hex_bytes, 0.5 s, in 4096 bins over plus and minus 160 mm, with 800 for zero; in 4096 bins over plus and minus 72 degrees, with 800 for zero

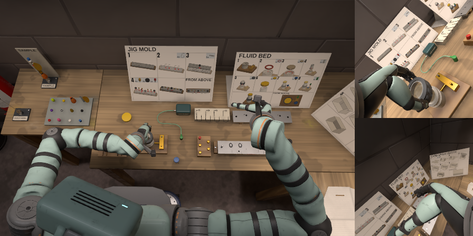R 214 709 337, -49 60 63, 87 39 31, 81, tips 13 -10 103, 18 89 104, 3 90 105. L -141 1059 339, 0 100 1, -17 1 -99, 52, tips 13 -6 104, 20 -71 105, 4 -72 105. Base. Camera 1187, 0 93 38, 100 0 0

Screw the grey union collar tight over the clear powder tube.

80080080080080080000080080080080080080080080080080480586580080080087B80080080080C7FC80080C800800800800800
